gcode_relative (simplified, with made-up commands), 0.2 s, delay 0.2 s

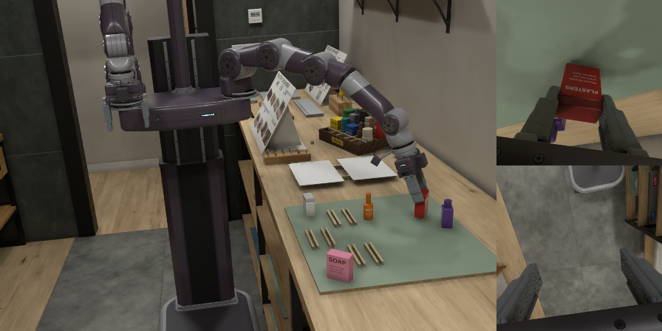R 308 -165 316, 0 0 -100, 0 100 0, 94. L 505 640 79, 22 29 -93, -79 62 0, 47. Base. Camera 1823 11 705, -93 10 -34, 13 99 -7

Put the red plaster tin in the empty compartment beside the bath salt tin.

T2 G91 G1 X-39.9 Y10.6 Z18.6 A-0.3 B0.0 C2.6 S41.4
